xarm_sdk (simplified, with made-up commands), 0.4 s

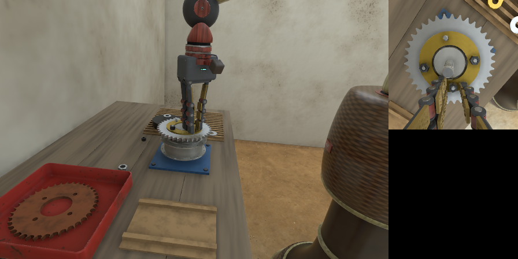R 610 199 126, 0 0 -100, -65 -76 0, 22. Camera 465 744 356, 23 -89 -40, -96 -28 6
arm.set_servo_cartesian([610.0, 198.6, 126.4, 179.7, 0.1, -40.3])
arm.set_gripper_position(141)

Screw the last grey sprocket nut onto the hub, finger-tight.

arm.set_servo_cartesian([611.1, 198.3, 188.9, 179.7, 0.1, -40.3])
